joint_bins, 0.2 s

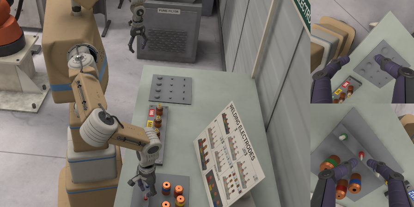R joints 101 87 -137 104 -56 -7 -16, 217 -539 84, -1 0 -100, -50 87 0, 17, tips 0 -17 146, 0 17 146. L joints 112 46 -119 127 -71 4 15, 309 297 221, 0 0 -100, 89 45 0, 49, tips 0 33 146, 0 -33 147. Torso joints 656. Base. Camera 69 -1307 1245, 16 73 -66, 98 -18 4

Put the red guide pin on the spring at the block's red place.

117 120 123 121 145 130 128 35 128 128 128 128 128 128 128 128 128 128 128 128 128 100 128 128 128 128 128 128 128 128 128 128
